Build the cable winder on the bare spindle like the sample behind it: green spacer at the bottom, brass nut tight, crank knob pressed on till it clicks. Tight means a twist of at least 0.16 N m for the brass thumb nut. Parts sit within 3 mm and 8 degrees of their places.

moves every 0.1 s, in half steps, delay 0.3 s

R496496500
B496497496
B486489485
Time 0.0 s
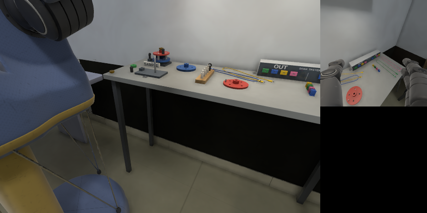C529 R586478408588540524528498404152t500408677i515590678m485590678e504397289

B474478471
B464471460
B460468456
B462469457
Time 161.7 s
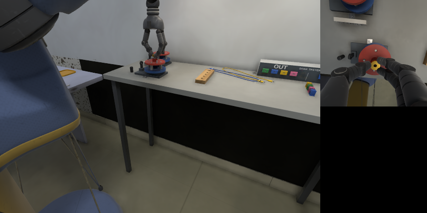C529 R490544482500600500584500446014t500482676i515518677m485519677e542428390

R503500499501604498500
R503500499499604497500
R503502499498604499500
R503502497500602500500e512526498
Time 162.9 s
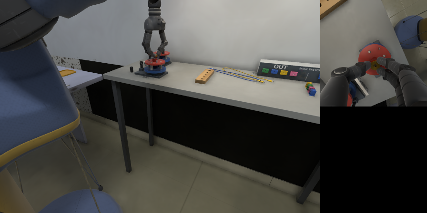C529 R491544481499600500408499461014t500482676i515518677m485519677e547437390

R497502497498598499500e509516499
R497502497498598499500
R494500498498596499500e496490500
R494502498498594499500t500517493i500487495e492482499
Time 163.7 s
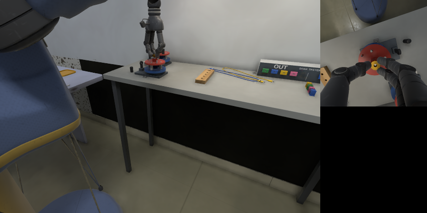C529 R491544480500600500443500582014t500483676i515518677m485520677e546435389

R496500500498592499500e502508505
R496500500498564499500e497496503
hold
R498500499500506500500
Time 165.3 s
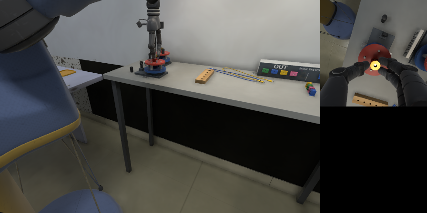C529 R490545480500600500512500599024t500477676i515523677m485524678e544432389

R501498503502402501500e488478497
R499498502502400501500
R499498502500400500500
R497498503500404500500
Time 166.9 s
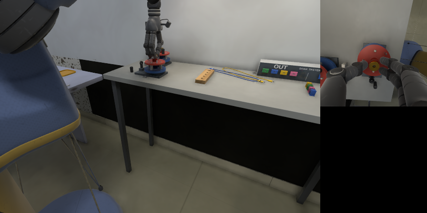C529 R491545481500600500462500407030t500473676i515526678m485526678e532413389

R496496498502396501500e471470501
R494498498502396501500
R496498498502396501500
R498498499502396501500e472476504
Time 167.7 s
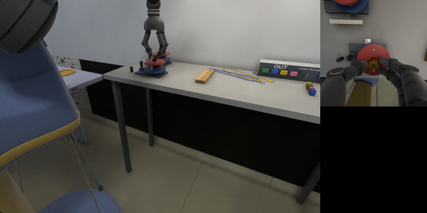C529 R491545481500600500590500456030t500473676i515526678m485526678e520401389

R498498499502422501500
R496496500500462500500
hold
hold
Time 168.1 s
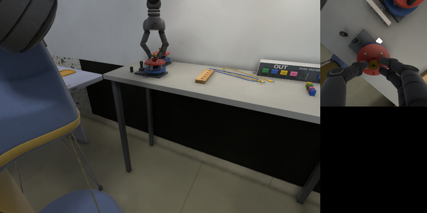C529 R491545481500600500593500537030t500473676i515526678m485526678e511394390

R498498499i500499500
R498498499t500504500i500495500m500496500
hold
Rt500504500i500495500m500496500
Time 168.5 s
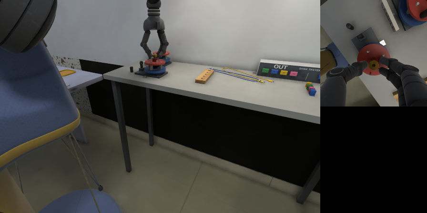C529 R491545481500600500589500545030t500473676i515526678m485526678e511393390

Rt500504500i500495500m500496500
Rt500499500i500495500m500496500
Ri500495500m500496500
Ri500500499m500496500
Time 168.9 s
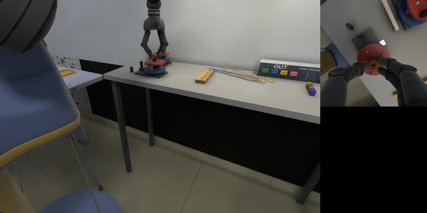C529 R491545481500600500589500545023t500476676i515521678m485522678e511393390

Rm500496500
Rm500496500
Rm500496500
Ri500501500m500496500
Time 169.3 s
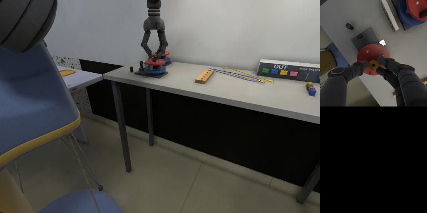C529 R491545481500600500589500545020t500475676i515519678m485517678e511394390

Rt500504499i500498500m500498499
Rt500509497i500494498m500494497
Rt500508498m500495498
Rt500507498m500494498
Rt500508497i500494498m500493497
Rt500510497i500493498m500492497
hold
Rt500511497i500492498m500491497
R497498501500526500500t500511496e525520497
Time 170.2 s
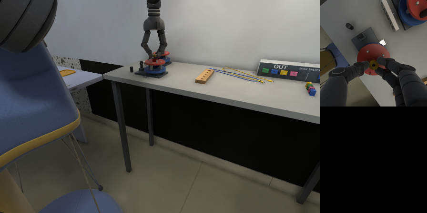C529 R491545481500600500589500545016t500478676i515518677m485514678e511394390

R496498500500568500500
R497498501500596500500i500492497m500490496
R496498500498604499500t500513495i500491497m500489496
R496498500498604499500t500516494i500489496m500487495
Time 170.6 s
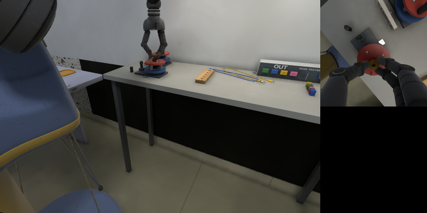C529 R491545481500600500597500525015t500478676i515517677m485514678e515396389

R497498501498604499500
R497498501498606499500e530530502
R497498501498606499500
R497498501499604497500
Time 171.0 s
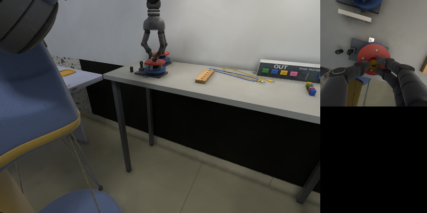C529 R490545481500600500588500452014t500478676i515517677m485513678e523403389

R497498501499604497500e527532503
R497498501500606500500
R497498501500604500500e526532500
R499498502498602499500
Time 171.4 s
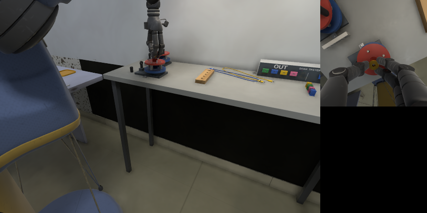C529 R490545481500600500539500408014t500478676i515517677m485513678e527408389

R497498501498600499500
R497498501498600499500e523530503
R498498499498600499500
R498498499498600499500e518526503
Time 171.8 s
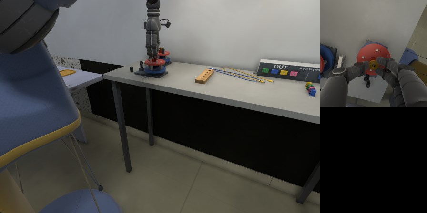C529 R490545481500600500466500406014t500479676i515517677m485513678e532414389

R498498499500600500500
R498498499500600500500e519528501
R498498499498600499500
R498500499498602499500
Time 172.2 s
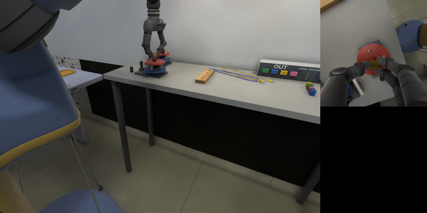C529 R490545482500600500408500460014t500479676i515517677m485513678e538421389

R498498499498602499500e516530503
R498498499500600500500
R498498499500600500500e514528504
R498498499498600499500
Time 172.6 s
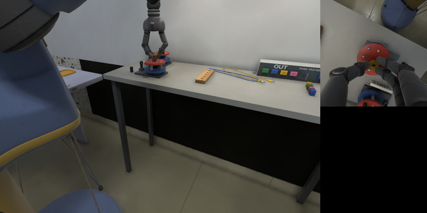C529 R491545481500600500405500531014t500479676i515517677m485513678e541427389

R497500501498600499500e511524505
R497500501500600500500
R498498499500600500500
R498498499498600499500e512526503
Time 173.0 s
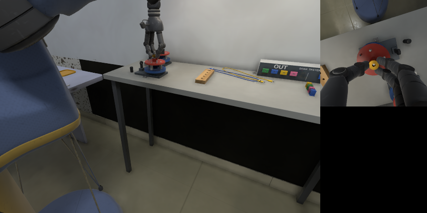C529 R491545481500600500442500581014t500479676i515517677m485513678e543430390

R497500501498588499500
R497498501501552498500
R497498501500518500500
R497498501500502500500
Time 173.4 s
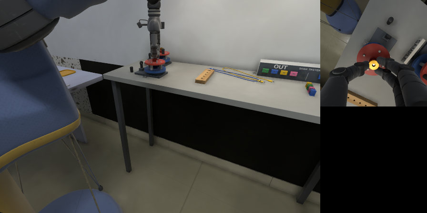C529 R491545481500600500509500600014t500478676i515517677m485513678e546435390

hold
Rt500510496i500493497m500492497e498496499
Rt500502499i500498499m500498499e494486498
Rt500499500i500501500m500501500e492480499
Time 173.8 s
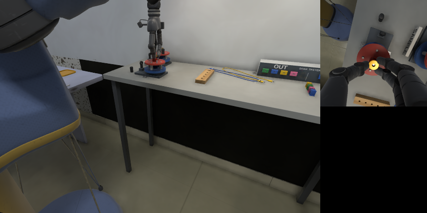C529 R491545481500600500525500597014t500478676i515516677m485513678e546437390

R497498501500498500500t500498500i500503500m500503500e491478496
R498498499500486500500t500497500i500504500m500504500e491480496
R496498498500450500500t500496500i500506500m500507500
R496498500502418501500t500495500i500506500m500510500e490480498
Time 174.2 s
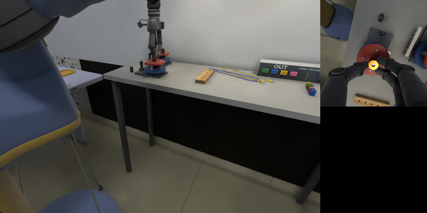C529 R491545481500600500524500597017t500476676i515517677m485514678e545434390

R497498501502402501500t500499500i500505501
R497496501500400500500t500501500
R496498500500400500500e487478501
R496498500500400500500
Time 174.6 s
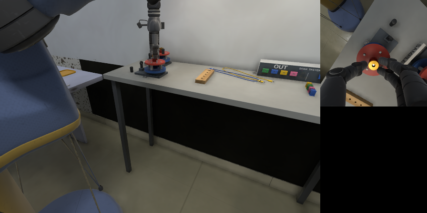C529 R491545481500600500484500599029t500471676i515523677m485522678e543429389

R496496500502402501500e486476498
R497496501502404501500e494492498
R498498499503408499500
R498500499501406498500
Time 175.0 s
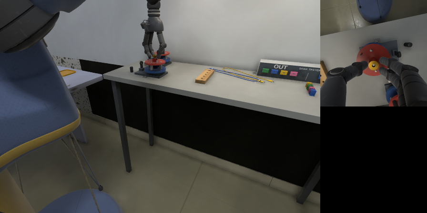C529 R490545481500600499417500556030t500473676i515525678m485525678e539423389

R496496500500402500500
R494496500500400500500e484476502
R496498498500400500500
R496498498502400501500e481474499
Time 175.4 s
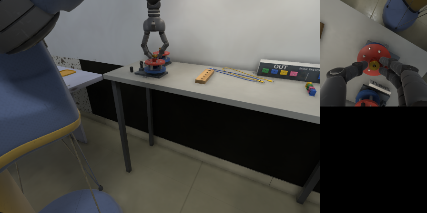C529 R491545481500600500400500499030t500473676i515525678m485525678e538421389

R498498499502398501500
R498496499502396501500
R498498499500396500500e478474501
R496496498500396500500
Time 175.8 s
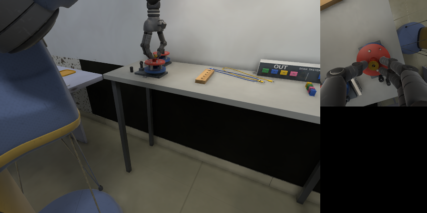C529 R490545481500600500432500426030t500473676i515525678m485525678e533414389

R496496500503396499500
R498496499502396501500e478474501
R498498499500396500500
R498498499500396500500e470472505
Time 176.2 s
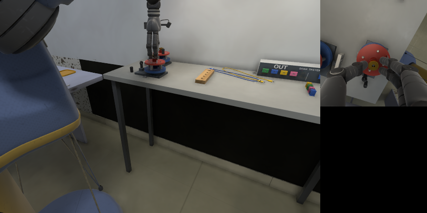C529 R490545481500600499492499400030t500473676i515525678m485525678e529409389

R496498500502396501500
R498496499502396501500
R498496499502396501500e470474505
R497498501502396501500
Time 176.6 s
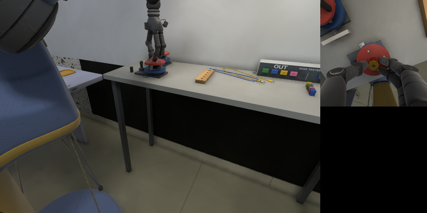C529 R490545481500600499562499422030t500473676i515525678m485525678e523403390

R497498501502396501500
R498498499500396500500e465476507
R498496499500398500500
R496496498500430500500
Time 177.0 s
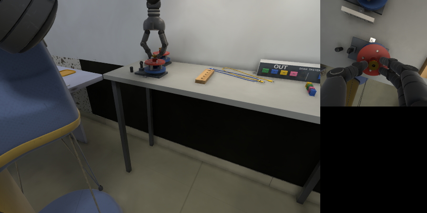C529 R490545481500600500600500495030t500473676i515525678m485525678e515396390

R498498499502470501500
hold
hold
R496498500t500502500i500497500m500498500
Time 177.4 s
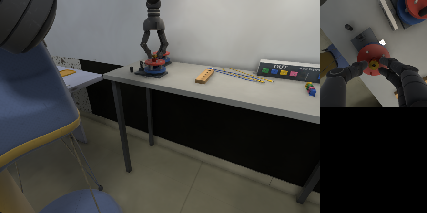C529 R490545481500600499590500544030t500473676i515525678m485525678e509392391

Rt500504500i500495500m500496500
Rt500504500i500495500
Rt500504500i500495500m500496500
Rt500499500i500495500m500496500
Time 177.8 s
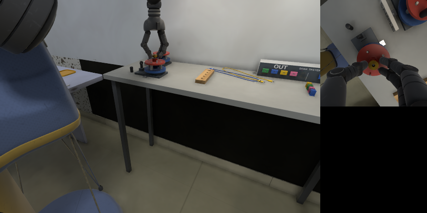C529 R491545481499600500590501544028t500474676i515524678m485525678e509393391

Rt500499500i500495500m500496500
Ri500498500m500496500
Ri500500499m500496500
Rm500496500
Rm500496500
